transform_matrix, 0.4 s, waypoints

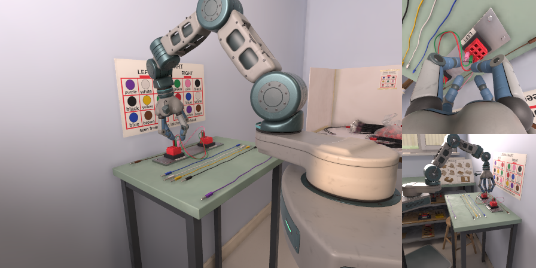R 521 -347 934, -10 -20 -98, 87 -49 1, 44, tips 0 -32 157, 18 0 151, 0 32 157, -32 0 157. Base. Camera 238 434 1120, 22 -95 -22, -98 -22 -4
matrix: 0.482 0.870 -0.101 0.521 0.848 -0.493 -0.197 -0.347 -0.221 0.010 -0.975 0.934; gripper: 0.044; thumb: 0.000 -0.032 0.157; index: 0.018 0.000 0.151; middle: 0.000 0.032 0.157; ring: -0.032 0.000 0.157
base: 0.000 0.000 0.000

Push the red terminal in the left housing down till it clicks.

matrix: 0.480 0.869 -0.119 0.520 0.844 -0.495 -0.208 -0.351 -0.239 -0.001 -0.971 0.949; index: 0.063 0.000 0.162
base: 0.000 0.000 -0.001
